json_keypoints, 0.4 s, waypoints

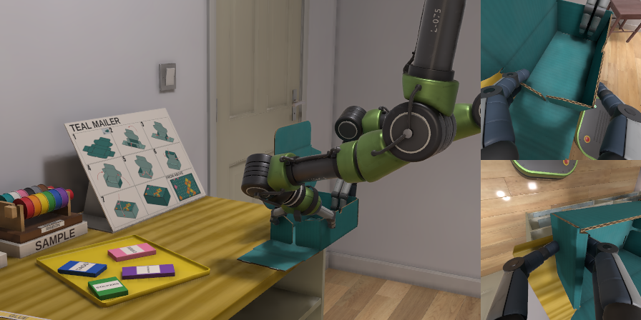R 444 -153 34, 1 37 -93, -9 93 37, 6, tips 0 -10 141, 12 13 145, -12 13 146. L 437 45 62, 30 -73 -61, -93 -35 -4, 105, tips 0 60 145, 12 -55 147, -12 -69 144. Base. Camera -248 1217 478, 59 -78 -20, -80 -60 1
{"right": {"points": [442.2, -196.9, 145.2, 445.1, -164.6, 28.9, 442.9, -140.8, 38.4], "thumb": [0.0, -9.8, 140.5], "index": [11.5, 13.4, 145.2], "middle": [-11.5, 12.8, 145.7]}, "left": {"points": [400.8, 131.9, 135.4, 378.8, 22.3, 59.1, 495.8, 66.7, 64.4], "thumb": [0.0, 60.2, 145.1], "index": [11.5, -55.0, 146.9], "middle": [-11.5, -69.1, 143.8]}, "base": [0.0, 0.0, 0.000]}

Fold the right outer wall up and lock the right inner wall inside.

{"right": {"points": [446.1, -217.3, 135.6, 447.4, -161.0, 29.2, 445.6, -144.2, 40.0], "thumb": [0.0, 11.1, 129.5], "index": [11.5, -6.7, 134.5], "middle": [-11.5, -9.0, 133.9]}, "left": {"points": [402.1, 131.0, 131.1, 384.9, 23.7, 56.4, 487.2, 61.8, 57.9], "thumb": [0.0, 59.1, 145.3], "index": [11.5, -57.1, 146.8], "middle": [-11.5, -57.5, 146.9]}, "base": [0.0, -0.5, 0.000]}
